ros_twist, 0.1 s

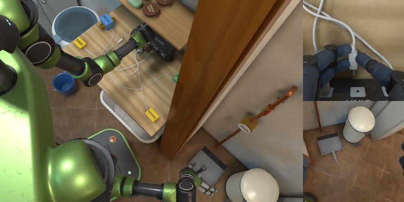R 438 -381 142, 59 -26 -76, 0 -95 32, 126, tips 0 -75 146, 12 74 147, -12 74 147. L 524 392 53, -1 0 -100, -16 99 0, 5, tips 0 11 144, 12 -11 146, -12 -11 146. Base. Camera 180 -324 1271, 19 31 -93, 87 -49 2

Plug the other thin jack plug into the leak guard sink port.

right_twist: {linear: {x: 0.002, y: 0.003, z: 0.001}, angular: {x: 0.00, y: 0.00, z: 0.00}}
right_gripper: {position: 0.126}
right_thumb: {thumb_x: 0.000, thumb_y: 0.000, thumb_z: 0.000}
right_index: {index_x: 0.000, index_y: 0.000, index_z: 0.000}
right_middle: {middle_x: 0.000, middle_y: 0.000, middle_z: 0.000}
left_twist: {linear: {x: 0.074, y: 0.029, z: -0.017}, angular: {x: 0.00, y: 0.00, z: 0.00}}
left_gripper: {position: 0.000}
left_thumb: {thumb_x: 0.000, thumb_y: 0.000, thumb_z: 0.000}
left_index: {index_x: 0.000, index_y: 0.000, index_z: 0.000}
left_middle: {middle_x: 0.000, middle_y: 0.000, middle_z: 0.000}
cmd_vel: {linear: {x: 0.000, y: 0.000}, angular: {z: 0.00}}
